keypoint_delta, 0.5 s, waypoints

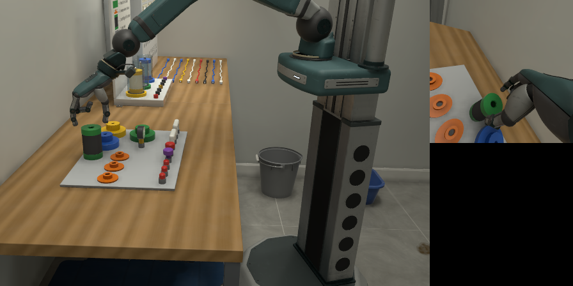R -337 398 1152, 0 100 0, -93 0 -37, 44, tips 16 6 124, 15 87 126, 6 44 74. Base. Camera 518, 1 37 93, 100 -3 0

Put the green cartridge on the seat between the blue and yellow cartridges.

R499523500492501497507501503t500506500i500494500m500500500
